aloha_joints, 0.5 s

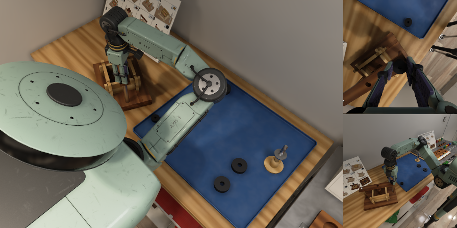R joints 13 117 -71 110 -58 96 165, 487 313 197, 0 0 -100, -88 -47 0, 32. Torso joints 611. Base. Camera 54 -348 1046, 42 39 -82, 70 -71 2
[0.234, 2.051, -1.243, 1.927, -1.011, 1.678, 2.883, 0.26, 0.611, 0.000, 0.000, 0.000]

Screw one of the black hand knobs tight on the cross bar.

[0.233, 2.050, -1.244, 1.927, -1.011, 1.678, 2.883, 0.39, 0.611, 0.000, 0.000, 0.000]
